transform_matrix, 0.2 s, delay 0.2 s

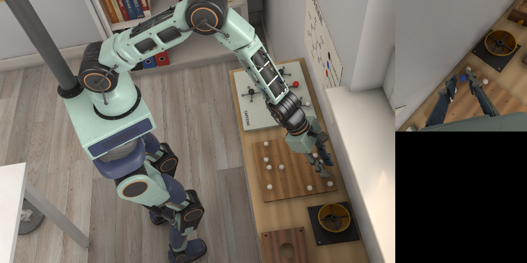R 505 -411 67, 28 -41 -87, -83 -55 0, 30. Base. Camera 30 -906 1260, 13 57 -81, 88 -44 -16
matrix: 0.479 -0.833 0.276 0.505 -0.725 -0.553 -0.411 -0.411 0.495 -0.004 -0.869 0.067; gripper: 0.030
base: 0.000 0.000 0.000

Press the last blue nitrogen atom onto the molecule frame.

matrix: 0.473 -0.836 0.278 0.505 -0.725 -0.549 -0.417 -0.411 0.501 -0.005 -0.865 0.064
